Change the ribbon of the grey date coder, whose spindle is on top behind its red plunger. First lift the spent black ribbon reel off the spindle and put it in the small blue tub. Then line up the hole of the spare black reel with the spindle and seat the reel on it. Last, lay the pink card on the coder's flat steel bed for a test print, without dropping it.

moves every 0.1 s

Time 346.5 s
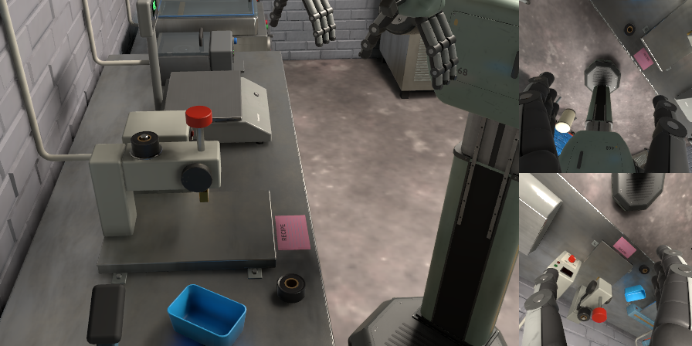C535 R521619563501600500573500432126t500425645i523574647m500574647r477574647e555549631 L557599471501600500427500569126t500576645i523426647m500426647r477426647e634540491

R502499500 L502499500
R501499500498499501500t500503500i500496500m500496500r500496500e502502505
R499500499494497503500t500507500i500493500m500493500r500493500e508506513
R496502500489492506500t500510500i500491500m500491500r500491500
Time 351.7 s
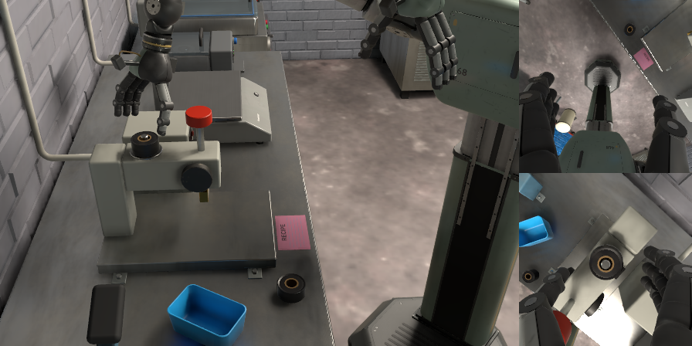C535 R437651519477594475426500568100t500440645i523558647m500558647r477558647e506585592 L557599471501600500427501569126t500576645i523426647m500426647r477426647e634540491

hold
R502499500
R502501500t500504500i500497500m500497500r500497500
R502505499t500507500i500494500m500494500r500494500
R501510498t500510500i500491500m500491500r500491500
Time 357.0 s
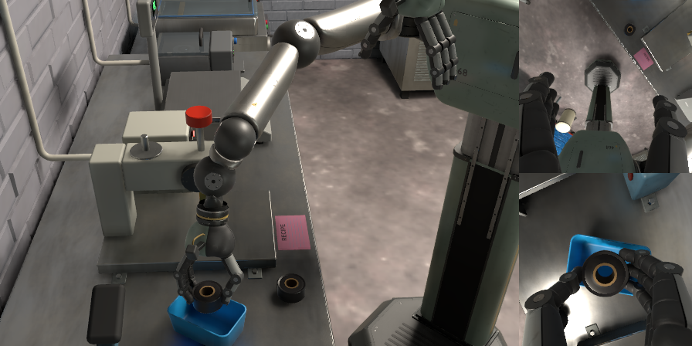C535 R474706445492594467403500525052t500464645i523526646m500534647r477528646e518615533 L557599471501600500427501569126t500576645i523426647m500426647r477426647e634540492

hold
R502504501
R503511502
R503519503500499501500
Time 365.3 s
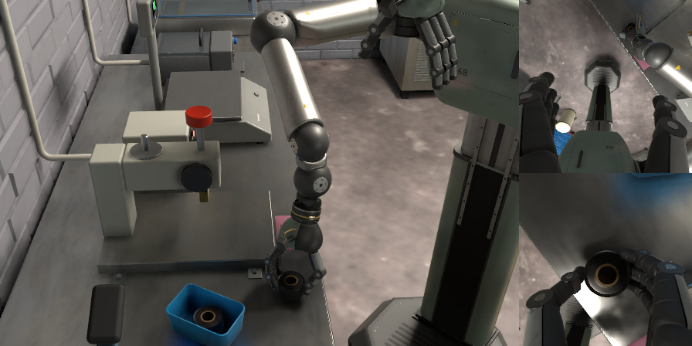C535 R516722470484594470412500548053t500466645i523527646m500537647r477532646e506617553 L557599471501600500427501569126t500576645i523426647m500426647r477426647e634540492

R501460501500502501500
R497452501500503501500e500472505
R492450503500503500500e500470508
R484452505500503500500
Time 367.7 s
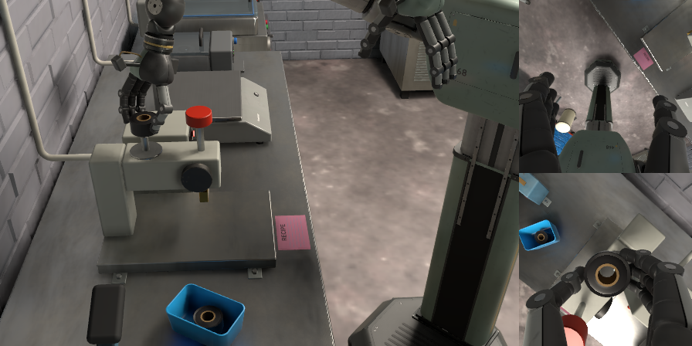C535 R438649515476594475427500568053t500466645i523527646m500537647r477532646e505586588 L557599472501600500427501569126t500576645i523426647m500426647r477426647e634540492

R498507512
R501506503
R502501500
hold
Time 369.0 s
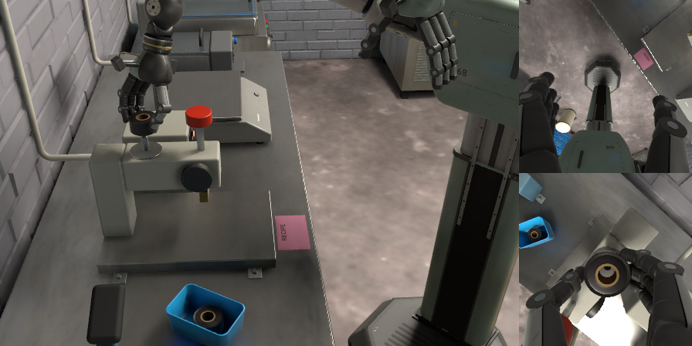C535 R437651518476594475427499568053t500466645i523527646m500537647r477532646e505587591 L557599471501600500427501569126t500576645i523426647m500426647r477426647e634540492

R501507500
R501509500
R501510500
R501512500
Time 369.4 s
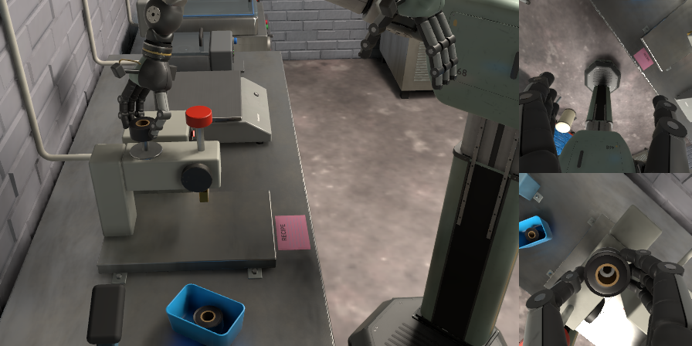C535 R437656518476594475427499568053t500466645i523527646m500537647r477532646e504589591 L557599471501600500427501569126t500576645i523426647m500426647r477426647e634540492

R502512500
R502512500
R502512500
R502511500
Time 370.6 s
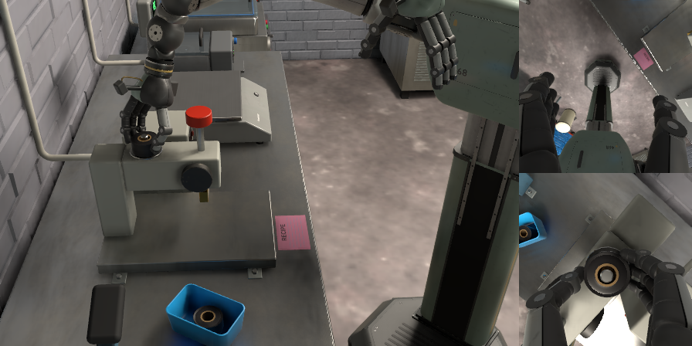C535 R437664517476594475427499568055t500465645i523528646m500537647r477532646e503593592 L557599471501600500427501569126t500576645i523426647m500426647r477426647e634540492

hold
Ri500501500m500501500r500501500
Rt500500499i500501500m500501500r500501500
Rt500498500i500503500m500503500r500503500
Rt500493500i500510500m500507500r500508500
Rt500489500i500515500m500509500r500511500
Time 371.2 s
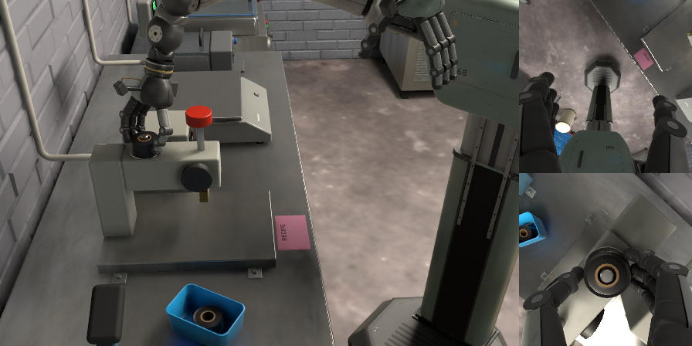C535 R437664517476594475427499568065t500460645i523535646m500543647r477539646e503593592 L557599471501600500427501569126t500576645i523426647m500426647r477426647e634540492

Ri500514500
Rt500494500i500508500
Rm500500499
R502497500
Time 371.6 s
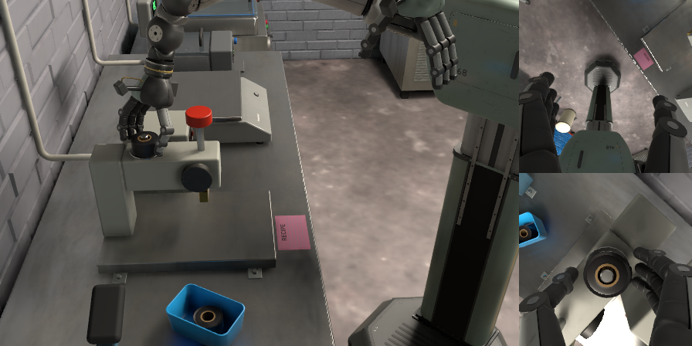C535 R437664517476594475427499568076t500453645i523545646m500547646r477545646e503593592 L557599471501600500427501569126t500576645i523426647m500426647r477426647e634540492

R502492501m500498500
R503485501
R505472501
R507460499
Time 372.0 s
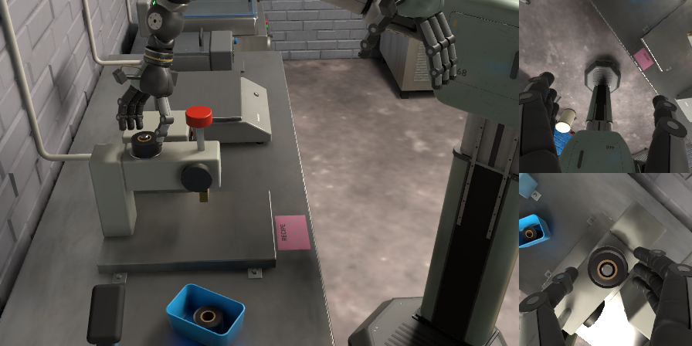C535 R437656518476594475427499568075t500453645i523545646m500546647r477545646e504590592 L557599471501600500427501569126t500576645i523426647m500426647r477426647e634540492

R511454493499503499500e508475486
R515455485499508498500e511472481
R521469472498515497500e509480475
R527484459497520496500e507487468
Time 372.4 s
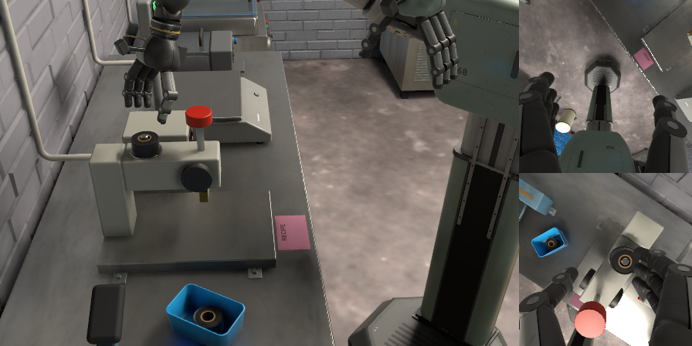C535 R444640509475594476439504579075t500453645i523545646m500546647r477545646e508580586 L557599471501600500427501569126t500576645i523426647m500426647r477426647e634540491

R529493454496522496500e508489465
R530496454495524496500
R533499462495525496500e507495471
R536503471495525497500e506496479
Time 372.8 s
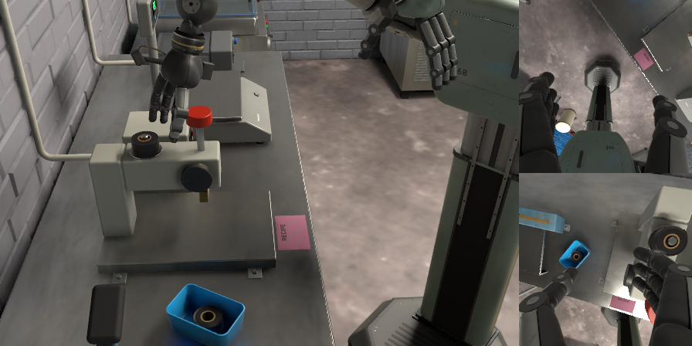C535 R457640490472594479471512595075t500453645i523545646m500546647r477545646e511576573 L557599471501600500427501569126t500576645i523426647m500426647r477426647e634540491

R539509483494525497500e503498493
R541515495493525497500e501498505
R542520507493525498500e498499514
R543523516493524499500e498498517
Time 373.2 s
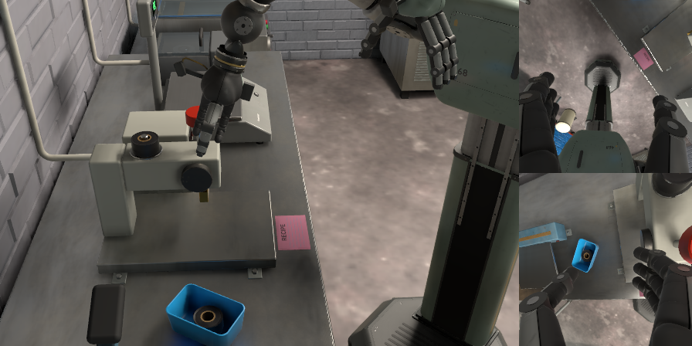C535 R475648490467593481508522597075t500453645i523545646m500546647r477545646e511575575 L557599471501600500427501569126t500576645i523426647m500426647r477426647e634540492

R542525520493523498500e497500516
R542526521494522498500e496505512
R542526521494522498500e499502506
R543528522494523499500e502497501
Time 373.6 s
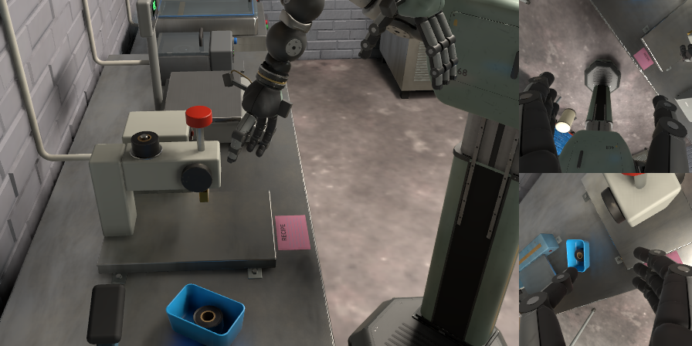C535 R492659499463591484540531586075t500453645i523545646m500546647r477545646e510575581 L557599471501600500427501569126t500576645i523426647m500426647r477426647e634540492

R542529522494524499500e500499495
R539532521493524498500e498506489
R534536520493525498500
R529539519493526498500
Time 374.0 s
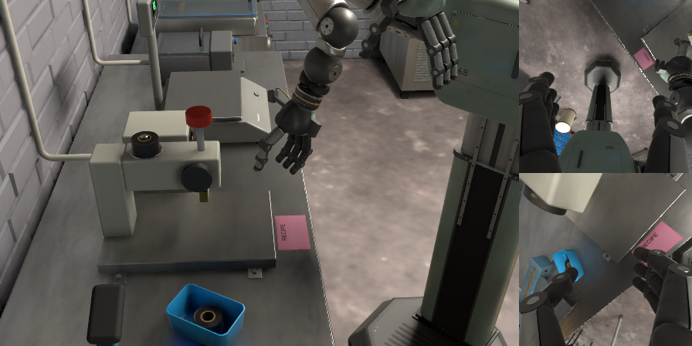C535 R508674509459591489568539562075t500453645i523545646m500546647r477545646e510576577 L557599471501600500427501569126t500576645i523426647m500426647r477426647e634540492

R525541516493526498500
R521544515493525498500
R519547515493525498500e496524472
R516546513493525498500e497526473
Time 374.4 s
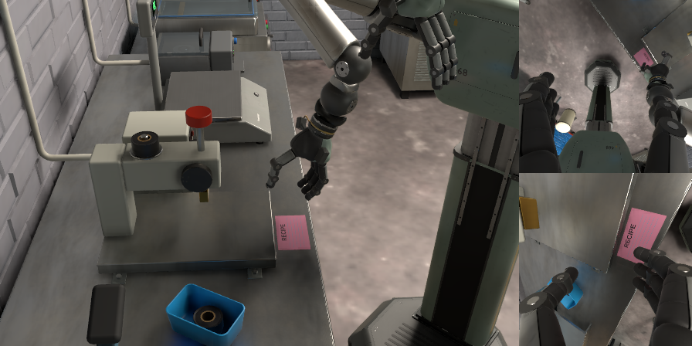C535 R516694515459591495587541528075t500453645i523545646m500546647r477545646e508585566 L557599471501600500427501569126t500576645i523426647m500426647r477426647e634540492

R514544512494523498500e497529476
R511538510495519498500e497527483
R508529507496512499500
R504518503498505500500
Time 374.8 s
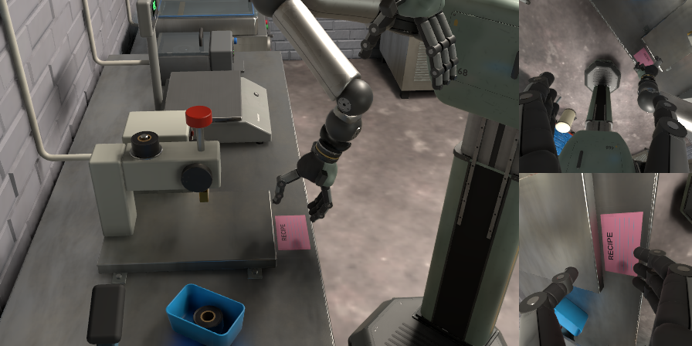C535 R520710519460591498591540504075t500453645i523545646m500546647r477545646e507597557 L557599471501600500427501569126t500576645i523426647m500426647r477426647e634540492

R502507500
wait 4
R501499500
hold
R501499500
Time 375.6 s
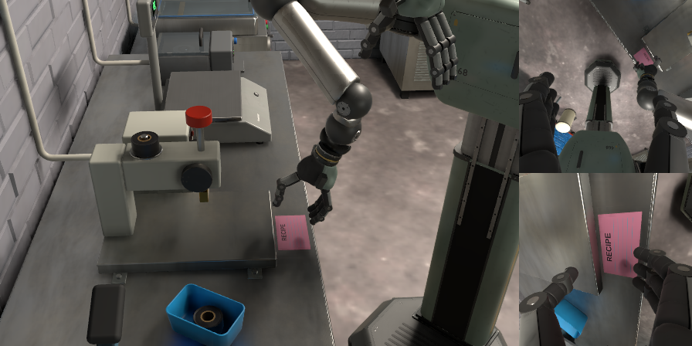C535 R520711519460592498591540504075t500453645i523545646m500546647r477545646e507598556 L557599471501600500427501569126t500576645i523426647m500426647r477426647e634540492

hold
hold
R496501500
R490503500
R480506501
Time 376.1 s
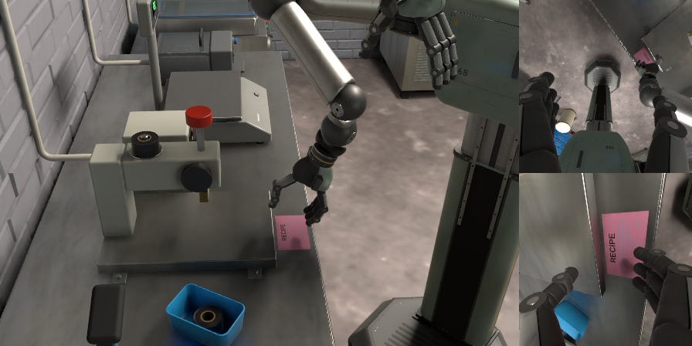C535 R517712518460592498591540504075t500453645i523545646m500546647r477545646e506599558 L557599471501600500427501569126t500576645i523426647m500426647r477426647e634540492

R470508501
R463511501e490514526
R462513501e490519527
R474515502e492524521
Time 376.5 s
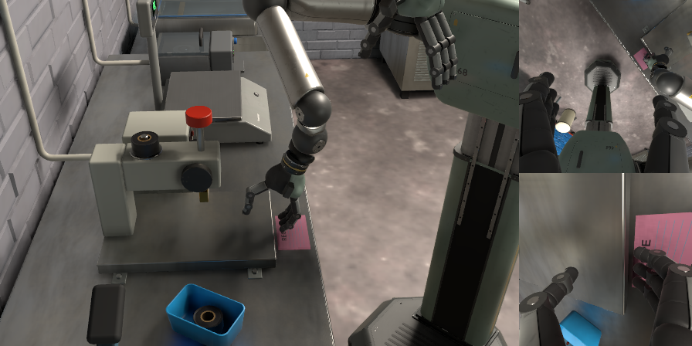C535 R501717519460592498591540504075t500453645i523545646m500546647r477545646e502604569 L557599471501600500427501569126t500576645i523426647m500426647r477426647e634540491

R487517501500499501500e495525511
R496515500
R501509500
R506504500
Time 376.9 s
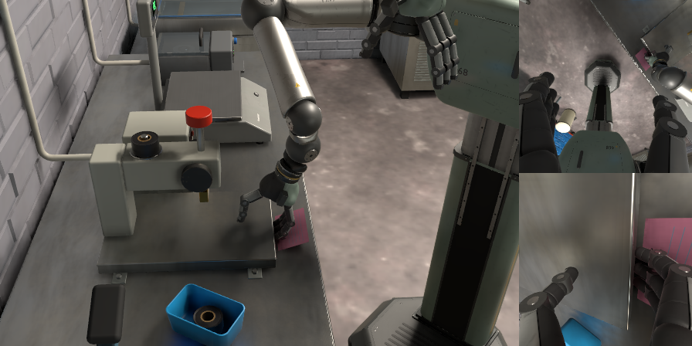C535 R499723519460591498591540505074t500453645i523545646m500545646r477545646e501611572 L557599471500600500427500569126t500576645i523426647m500426647r477426647e634540491

R511503501m500499500
R517502501r500501501
R523502502i500503501m500503500
R523501501i500504501m500504501r500504501
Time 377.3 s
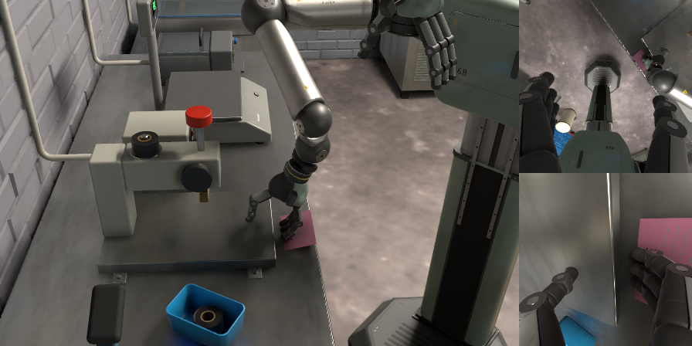C535 R505723519460591498591541504071t500453645i523541646m500542646r477541647e501612569 L556599471501600500427501569126t500576645i523426647m500426647r477426647e634540491

R519501501i500506501m500505501r500506501
R512501501m500506500
Ri500507500m500506500r500507500
R503502501i500507500
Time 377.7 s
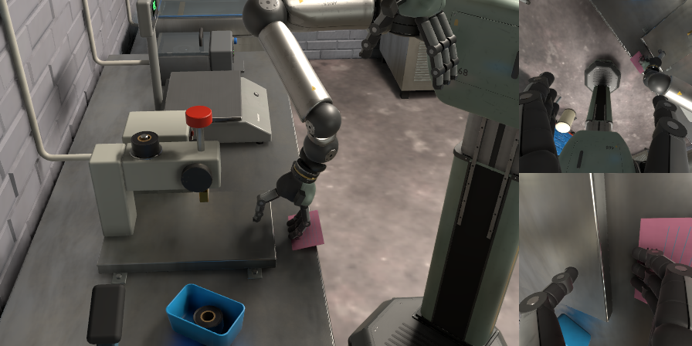C535 R508723519459591498591541505073t500453645i523543647m500543647r477543647e502612567 L557599471501600500427501569126t500576645i523426647m500426647r477426647e634540491

Ri500507500m500506500r500507500
Rt500502500i500501500m500500501r500501500
R503498501t500505500i500496500m500495500r500496500
R504493501t500505500i500495500r500495500
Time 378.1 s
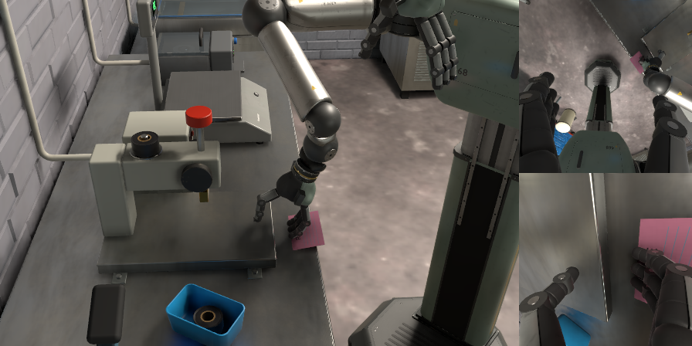C535 R509722519460592498591540505068t500455645i523542647m500541647r477542647e502612567 L557599471501600500427501569126t500576645i523426647m500426647r477426647e634540491

R512489501t500505500m500495500
R524489501t500505500i500495500m500495500r500495500
R536494501t500505500e510492469
R543499501t500502500i500499500m500499500r500499500e515490458
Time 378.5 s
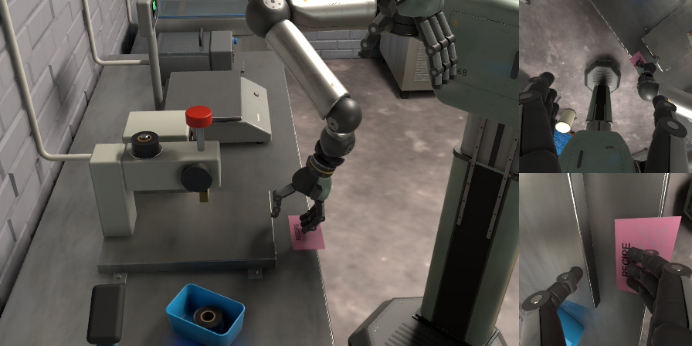C535 R520719520459591497591541505058t500460645i523537647m500536647r477537647e504610560 L557599472501600500427501569126t500576645i523426647m500426647r477426647e634540492

R541500501t500508499i500496499m500496499r500496499e518493457
R534501501t500502500i500499500m500499500r500499500e518492463
R524501501t500506500i500496500m500497500r500496500e514495474
R515500501t500499500i500501500m500501500r500501500e508499486
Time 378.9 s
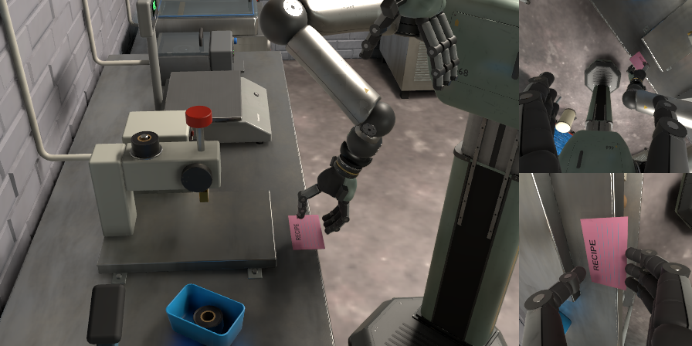C535 R532720520459591498591541505052t500465645i523534647m500534646r477534647e511607544 L557599471501600500427500569126t500576645i523426647m500426647r477426647e634540492

R508499502
Rt500498500
R501499500
hold
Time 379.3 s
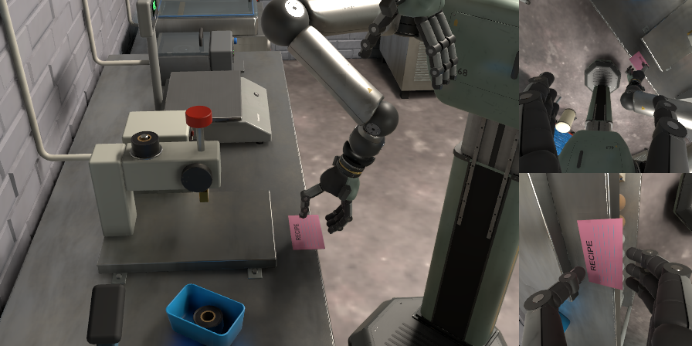C535 R533720520459591498591541505054t500463645i523536646m500535646r477536647e512607542 L557599471501600500427501569126t500576645i523426647m500426647r477426647e634540492

hold
hold
R503504500500500501500t500503500i500497500m500497500r500497500e504501493
R505509500500500502500t500507500i500493500m500493500r500493500e510504484
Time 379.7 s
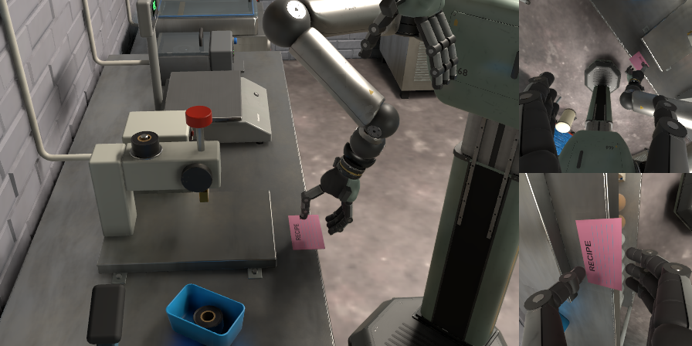C535 R534721520459591498591542505052t500464645i523534646m500534646r477534647e513607541 L557599471501600500427501569126t500576645i523426647m500426647r477426647e634540492

R507517500500500505500t500510500i500490500m500490500r500490500e519510471
R506522500499500508500t500511500i500489500m500489500r500489500e523519467
R498516499499500509500t500505500i500498500m500498500r500498500e521520472
R490508499499500510500t500500501i500499500m500500501r500499500e519510478
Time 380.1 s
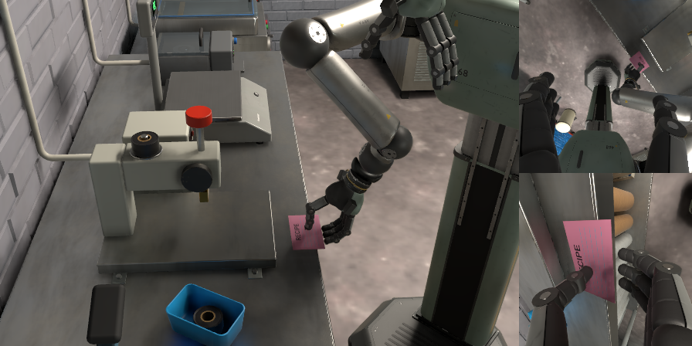C535 R533729520448586498585552504034t500474645i523526647m500525646r477526647e521613529 L557599471501600500427500569126t500576645i523426647m500426647r477426647e634540492

R488502500499500508500t500501500i500498500m500498500r500497500e517501482
R493500500499500505500t500503500i500498500m500498500r500498500e512498488
R497499500t500511497i500494499m500494499r500494499e506499494
Rt500502500i500498500m500498500r500498500
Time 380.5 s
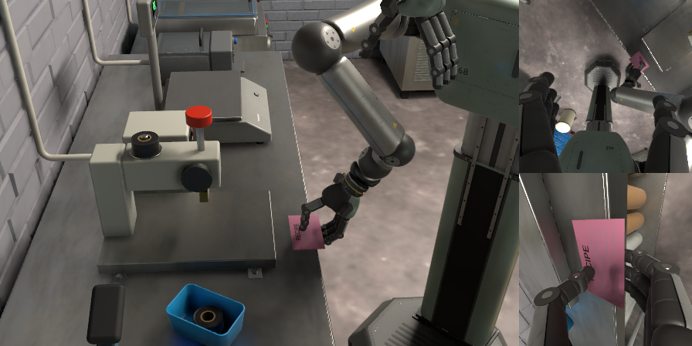C535 R530729520443582497582557503026t500478644i523522646m500522646r477522646e527613523 L557599471501600500427501569126t500576645i523426647m500426647r477426647e634540491

Rt500505498i500497499m500496499r500496499
Rt500497501i500500501m500500501r500501500
R501499501m500501500
Rt500497501m500501500
hold
R500500502
hold
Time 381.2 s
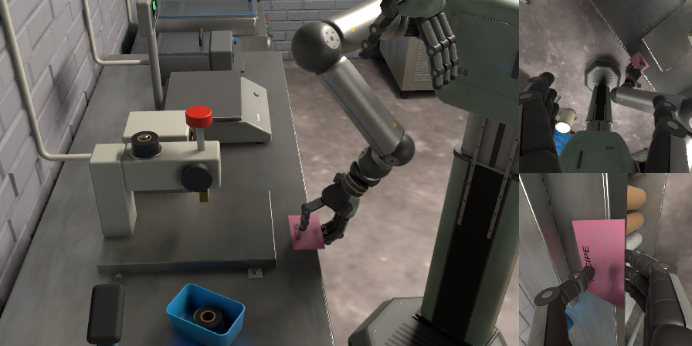C535 R530729520443582497582557504028t500476645i523522647m500523647r477523646e526613523 L557599471501600500427500569126t500576645i523426647m500426647r477426647e634540491

Ri500500499
hold
hold
R503497501t500503500m500497500r500497500
R505494501t500504500m500495500r500496500
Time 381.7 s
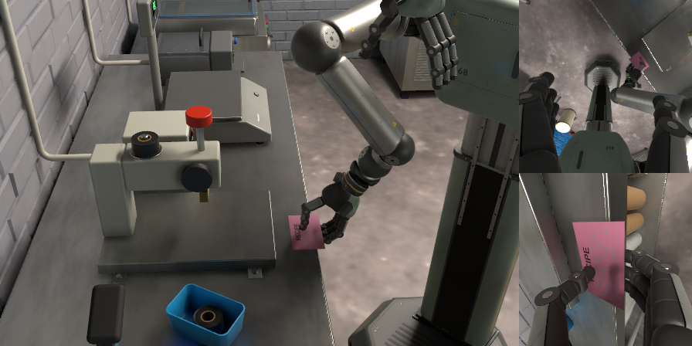C535 R530729520443582497582557504026t500477645i523523646m500521647r477521646e527613523 L557599471501600500427501569126t500576645i523426647m500426647r477426647e634540491

R504489500i500501500m500495500r500496500
R501485500t500504500m500495500r500496500e503481499
R497483500t500504500m500495500r500496500e505474499
R495484500t500504500m500495500r500496500e502476502
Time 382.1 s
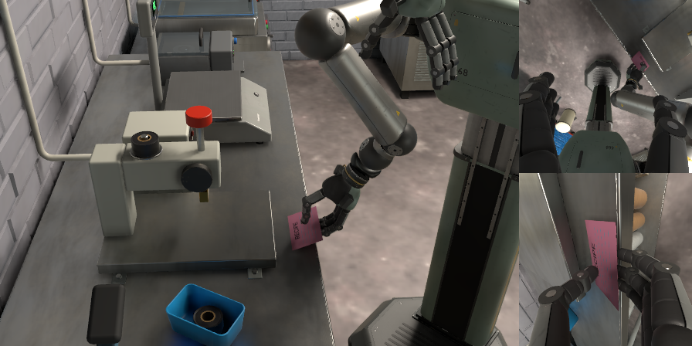C535 R530723520443582497582557504016t500482644i523523646m500515647r477517646e528606522 L557599471501600500427501569126t500576645i523426647m500426647r477426647e634540492

R495488500t500504500m500495500r500496500
R496492500t500504500m500495500r500496500
Rt500504500m500495500r500496500
Rt500504500m500495500r500496500
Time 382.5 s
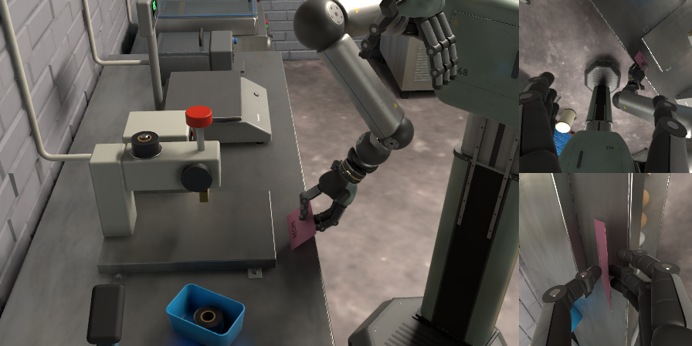C535 R528720520443582497582557504006t500486644i523523646m500510647r477512646e528601524 L557599471501600500427501569126t500576645i523426647m500426647r477426647e634540491

Rt500504500m500495500r500496500
Rt500504500m500495500r500495500
Rt500504500r500495500
Rt500499500m500499499r500495500
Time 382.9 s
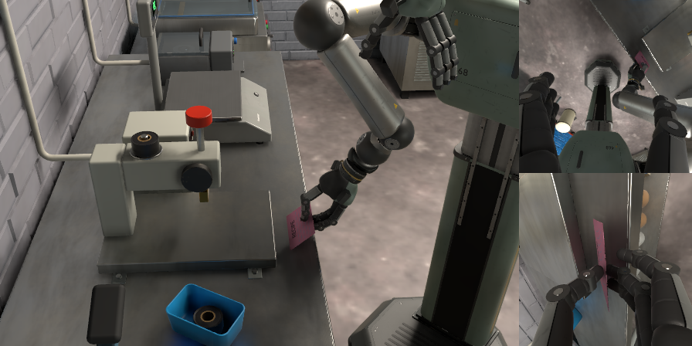C535 R528720520443582497582557504000t500489645i523523646m500507648r477507647e528601524 L557599471501600500427501569126t500576645i523426647m500426647r477426647e634540491

R500498500t500502499i500499500m500497498r500500499
R499493500t500505498i500498500m500496498r500500499
R496486500t500508496i500496499m500495498r500499498
R491475500r500498499
